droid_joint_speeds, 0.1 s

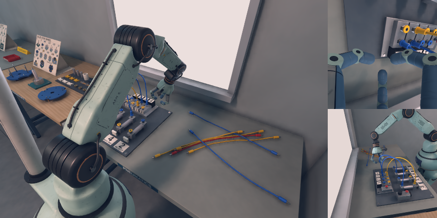R joints -4 41 81 28 58 -81, 559 142 117, -7 40 -92, 37 86 34, 31, tips 0 -23 133, 20 12 132, -20 12 133. Torso joints 303. Base. Camera -120 -369 693, 65 46 -60, 57 -82 -1

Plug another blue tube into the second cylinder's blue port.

[0.09, -0.01, 0.06, 0.06, -0.01, 0.58, 0.78, 0.000, 0.000, 0.000, 0.000, 0.000, 0.000, 0.000, 0.000, 0.000, 0.000, 0.000, 0.000, 0.00]
